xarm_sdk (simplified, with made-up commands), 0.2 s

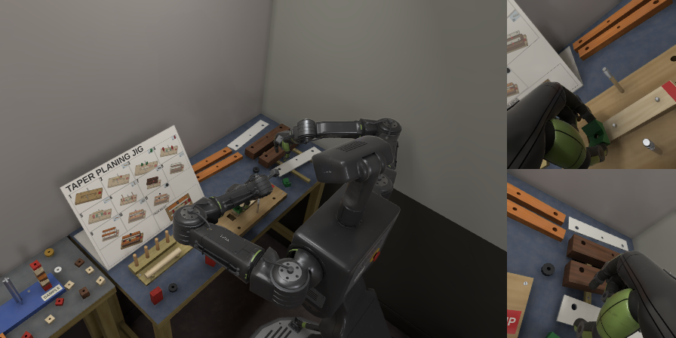R 472 -341 137, 0 0 -100, 94 -34 0, 27, tips 15 17 124, 15 76 125, 6 44 74, -10 41 66, -21 39 59. L 441 -60 76, -1 -4 -100, -100 -2 1, 16, tips 15 -25 125, 16 -69 125, 6 -44 64, -10 -41 57, -22 -41 52. Base. Camera -189 710 1204, 44 -58 -68, -75 -65 7
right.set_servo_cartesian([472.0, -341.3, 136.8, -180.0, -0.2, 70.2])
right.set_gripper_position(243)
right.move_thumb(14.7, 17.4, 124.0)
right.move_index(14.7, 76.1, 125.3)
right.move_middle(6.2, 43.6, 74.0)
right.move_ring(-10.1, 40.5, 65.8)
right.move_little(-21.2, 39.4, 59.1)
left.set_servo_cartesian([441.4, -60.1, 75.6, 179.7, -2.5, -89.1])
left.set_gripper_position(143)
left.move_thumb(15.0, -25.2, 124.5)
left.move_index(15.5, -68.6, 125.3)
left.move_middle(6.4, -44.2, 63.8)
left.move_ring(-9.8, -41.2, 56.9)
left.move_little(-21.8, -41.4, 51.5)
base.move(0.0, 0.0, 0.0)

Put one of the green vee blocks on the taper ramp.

right.set_servo_cartesian([472.0, -341.0, 136.5, -180.0, -0.2, 70.2])
right.set_gripper_position(242)
right.move_thumb(14.7, 17.5, 124.0)
right.move_index(14.7, 76.6, 125.3)
right.move_middle(6.2, 43.8, 74.1)
right.move_little(-21.1, 39.4, 58.5)
left.set_servo_cartesian([450.2, -81.5, 71.9, 180.2, -2.9, -89.6])
left.set_gripper_position(11)
left.move_thumb(16.1, -38.7, 121.5)
left.move_index(17.2, -55.6, 122.3)
left.move_middle(6.4, -44.7, 63.2)
left.move_ring(-9.8, -41.7, 56.4)
left.move_little(-21.5, -41.4, 51.3)
base.move(-0.1, 0.0, 0.0)
